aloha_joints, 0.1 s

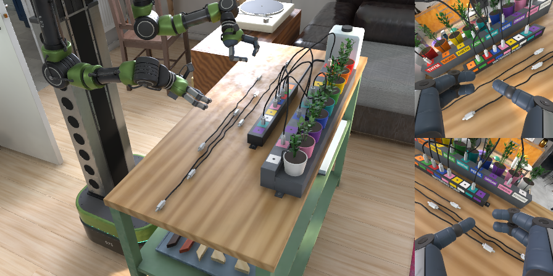R joints -4 -11 115 44 -78 35, 537 -88 946, 81 24 -53, 47 -81 34, 27, tips 0 -22 129, 12 21 131, -12 21 130. L joints 28 -5 110 52 -102 15, 536 271 946, 81 -24 -54, -47 -81 -35, 27, tips 0 22 129, 12 -21 131, -12 -22 130. Torso joints 677. Base. Camera 1074 -1028 1627, -41 68 -61, 88 47 -6
[0.493, -0.091, 1.913, 0.914, -1.778, 0.257, 0.21, 0.000, 0.022, 0.129, 0.012, -0.021, 0.131, -0.012, -0.022, 0.130, -0.075, -0.195, 2.013, 0.769, -1.363, 0.614, 0.21, 0.000, -0.022, 0.129, 0.012, 0.021, 0.131, -0.012, 0.021, 0.130, 0.677, 0.000, 0.000, 0.000]

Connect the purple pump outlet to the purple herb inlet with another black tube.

[0.483, -0.085, 1.905, 0.910, -1.770, 0.261, 0.21, 0.000, 0.022, 0.129, 0.012, -0.022, 0.131, -0.012, -0.022, 0.130, -0.068, -0.186, 1.999, 0.774, -1.365, 0.608, 0.22, 0.000, -0.023, 0.129, 0.012, 0.022, 0.130, -0.012, 0.022, 0.130, 0.677, -0.038, 0.036, 0.000]
